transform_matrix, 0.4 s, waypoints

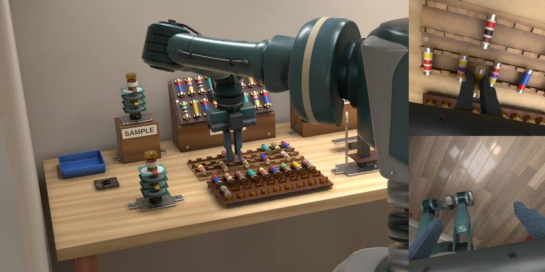R 306 -294 289, 0 0 -100, 0 -100 0, 110. L 336 556 45, 0 -1 -100, 71 -71 1, 11. Base. Camera -1017 -179 648, 81 48 -34, 49 -87 -7
right matrix: 1.000 0.000 0.000 0.306 0.000 -1.000 0.000 -0.294 0.000 0.000 -1.000 0.289; gripper: 0.110
left matrix: 0.708 0.706 0.003 0.336 0.706 -0.708 -0.010 0.556 -0.004 0.009 -1.000 0.045; gripper: 0.011
base: 0.000 0.000 0.000

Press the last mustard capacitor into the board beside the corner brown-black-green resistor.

left matrix: 0.708 0.706 0.002 0.234 0.706 -0.708 -0.011 0.496 -0.007 0.009 -1.000 0.060; gripper: 0.000
